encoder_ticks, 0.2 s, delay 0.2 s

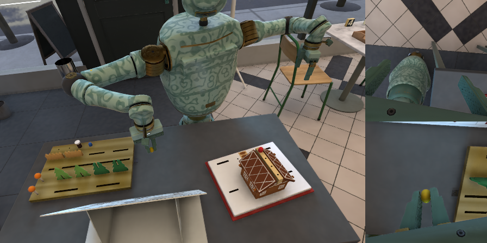R joints 75 92 -69 134 121 -106 80, 330 -384 135, 0 0 -100, -8 -100 0, 15. L joints 137 103 -112 132 146 -137 144, 298 433 200, 0 0 -100, 88 -48 0, 110. Torso joints 297. Base. Camera 869 -467 763, -67 28 -69, 45 89 -7
2896,3090,1263,3568,3429,845,2960,15,3608,3217,775,3550,3712,495,3690,110,297,0,0,2048

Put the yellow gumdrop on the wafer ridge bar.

2960,2831,1270,3490,3500,681,3198,13,3608,3217,775,3550,3712,495,3689,110,297,0,0,2048
